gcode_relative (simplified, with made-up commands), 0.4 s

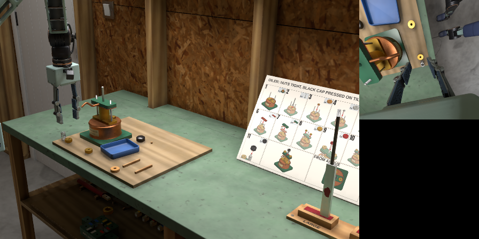R 437 155 118, 0 0 -100, -100 0 0, 52. Base. Camera -305 -1131 650, 66 66 -36, 70 -71 0

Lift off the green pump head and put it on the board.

G91 G1 X27.3 Y-16.2 Z82.6
